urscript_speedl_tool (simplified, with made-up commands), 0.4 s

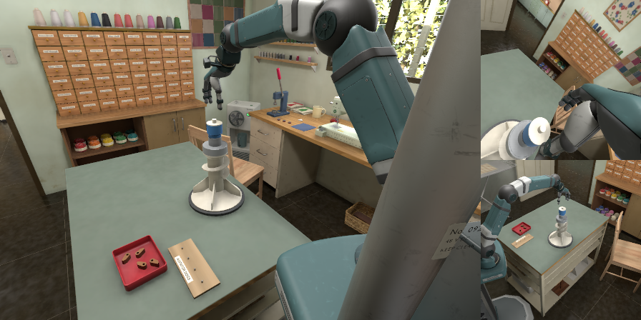R -90 219 851, 0 100 0, -53 0 85, 78, tips 15 0 124, 22 93 125, 4 93 126. Base. Camera 635, 1 46 89, 100 -2 0

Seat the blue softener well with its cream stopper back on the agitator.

halt
